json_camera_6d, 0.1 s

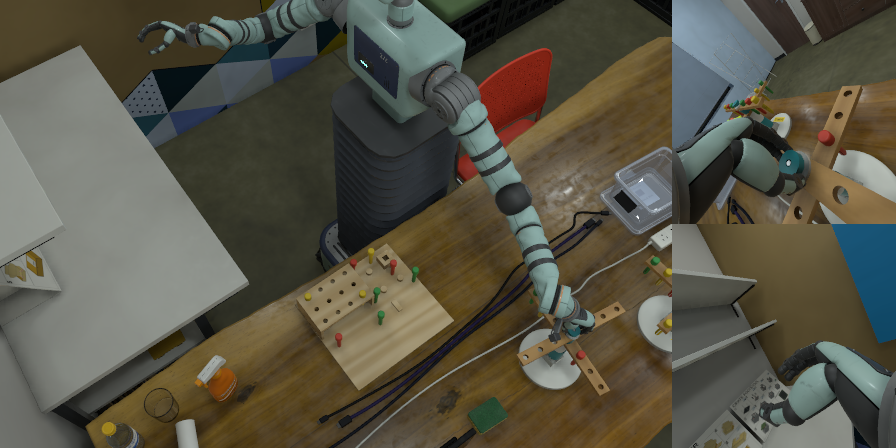R -516 -490 1718, -80 60 -6, -59 -76 28, 42, tips 13 12 104, 18 67 105, 3 67 105. L 617 275 1631, 2 50 87, -100 2 2, 27, tips 13 -19 105, 18 -59 106, 3 -57 105. Base. Camera 1809, -3 -50 -87
{"right": {"position": [-0.516, -0.490, 1.718], "rotation": [-0.122, -0.258, -0.958, -0.589, -0.758, 0.279], "gripper": 0.042, "thumb": [0.013, 0.012, 0.104], "index": [0.018, 0.067, 0.105], "middle": [0.003, 0.067, 0.105]}, "left": {"position": [0.617, 0.275, 1.631], "rotation": [0.013, 0.867, -0.499, -1.000, 0.023, 0.015], "gripper": 0.027, "thumb": [0.013, -0.019, 0.105], "index": [0.018, -0.059, 0.106], "middle": [0.003, -0.057, 0.105]}, "base": [0.000, 0.000, 0.000]}

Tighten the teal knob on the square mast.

{"right": {"position": [-0.516, -0.490, 1.718], "rotation": [-0.121, -0.258, -0.958, -0.589, -0.758, 0.279], "gripper": 0.042, "thumb": [0.013, 0.012, 0.104], "index": [0.017, 0.066, 0.105], "middle": [0.003, 0.067, 0.105]}, "left": {"position": [0.617, 0.275, 1.631], "rotation": [0.012, 0.867, -0.499, -1.000, 0.023, 0.015], "gripper": 0.011, "thumb": [0.013, -0.030, 0.102], "index": [0.017, -0.048, 0.104], "middle": [0.003, -0.053, 0.105]}, "base": [0.000, 0.000, 0.000]}
